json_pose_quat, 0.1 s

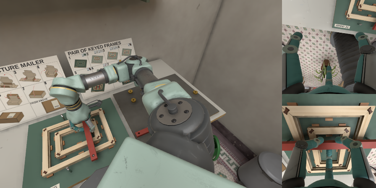R 428 -277 73, -5 -1 -100, -37 93 1, 34, tips 0 -25 147, 23 14 147, -20 12 147. L 444 85 279, 0 0 -100, 0 -100 0, 142, tips 0 82 147, 71 -41 147, -71 -41 147. Base. Head -65 44. Camera 61 -76 618, 30 -65 -70, -91 -42 0
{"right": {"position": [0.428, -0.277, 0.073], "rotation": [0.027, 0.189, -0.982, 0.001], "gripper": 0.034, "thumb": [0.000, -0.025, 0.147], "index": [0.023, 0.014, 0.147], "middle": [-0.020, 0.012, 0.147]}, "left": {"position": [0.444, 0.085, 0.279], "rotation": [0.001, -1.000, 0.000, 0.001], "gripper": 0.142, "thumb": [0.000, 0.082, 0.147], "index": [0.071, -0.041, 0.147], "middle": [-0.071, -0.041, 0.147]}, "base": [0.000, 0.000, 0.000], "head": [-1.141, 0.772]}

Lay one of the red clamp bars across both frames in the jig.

{"right": {"position": [0.428, -0.277, 0.059], "gripper": 0.019, "thumb": [0.000, -0.023, 0.146], "index": [0.018, 0.016, 0.146], "middle": [-0.009, 0.005, 0.142]}, "left": {"rotation": [0.000, -1.000, 0.000, 0.001]}}
